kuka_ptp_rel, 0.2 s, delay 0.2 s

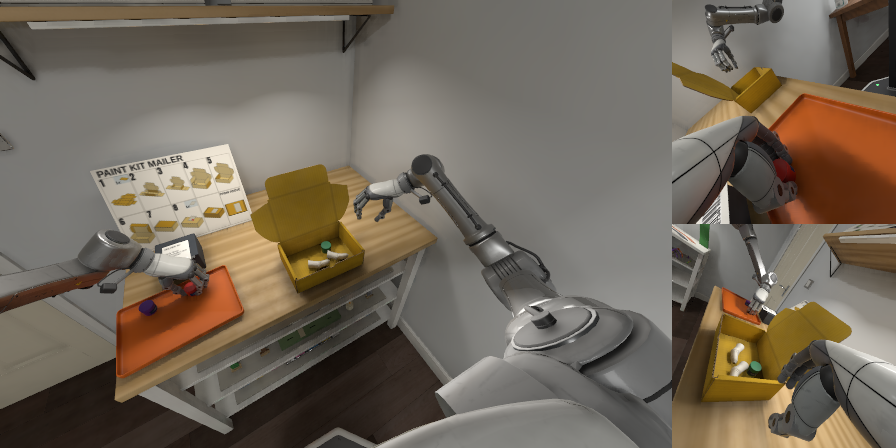R joints 22 48 2 95 87 -79 -45, 631 -399 932, 13 21 -97, 50 83 24, 44, tips 14 21 134, 25 81 136, 7 81 135, -11 81 131. L joints 74 43 -111 54 -21 54 71, 674 184 820, 0 1 -100, 16 99 1, 25, tips 15 -30 133, 25 -69 134, 7 -75 135, -11 -69 132. Torso joints 751. Base. Camera 131 -37 1456, 66 -32 -68, -43 -90 0

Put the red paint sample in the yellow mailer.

L: PTP_REL {A1 0.81, A2 0.83, A3 0.00, A4 1.35, A5 -0.31, A6 -0.12, A7 0.72}
L: GRIP(10.4)
L: SET_thumb({thumb_x -0.2, thumb_y -1.2, thumb_z 0.6})
L: SET_index({index_x -0.5, index_y 1.1, index_z 0.4})
